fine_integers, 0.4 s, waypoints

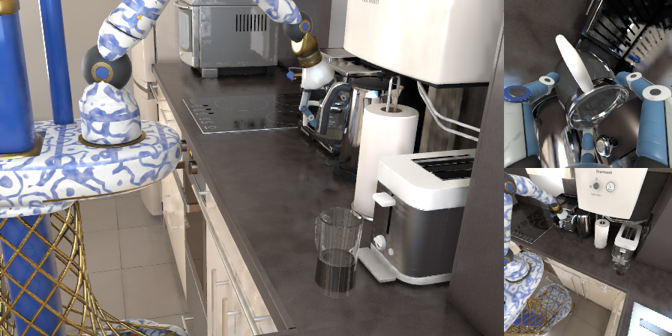R 633 -5 115, 44 1 -90, 90 0 44, 95, tips 0 -55 147, 48 27 147, -49 28 147. Camera 54 -1245 495, 26 89 -38, 96 -27 2
63254,-463,11450,19697,19732,4659,9514,0,-5499,14665,4809,2682,14685,-4922,2806,14686

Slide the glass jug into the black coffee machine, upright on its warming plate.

63243,-456,11460,19695,19730,4658,10712,0,-6140,14669,5367,3028,14692,-5483,3157,14691
